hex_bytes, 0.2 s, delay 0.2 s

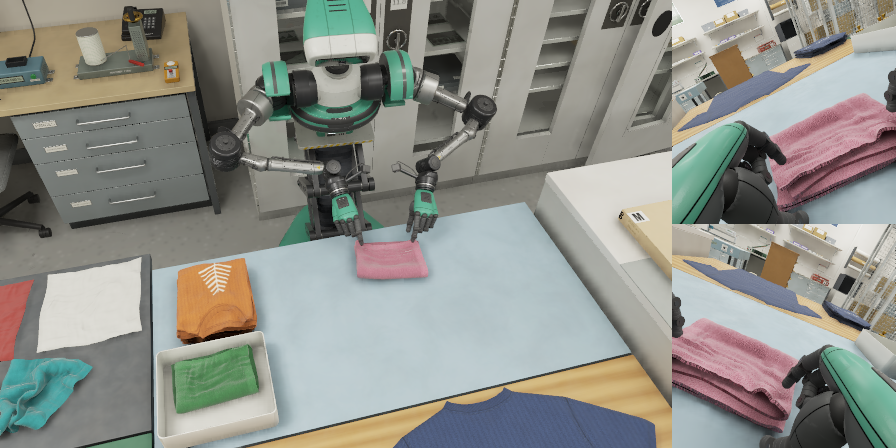R 65 1233 1160, 33 89 -32, 7 -37 -93, 36, tips 14 12 125, 15 82 125, 6 43 74, -10 40 66, -21 39 60. L 224 1234 1173, -26 89 -37, -8 36 93, 35, tips 15 -12 125, 15 -81 126, 6 -43 75, -10 -40 66, -21 -39 59. Base. Camera 2077, 0 71 70, 100 1 0

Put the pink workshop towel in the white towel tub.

7E88258468CE81083E9CA8008008008008008008008008008008008008008008007EC7D084A7378097C79E9800800800800800800800800800800800800800800800800800800
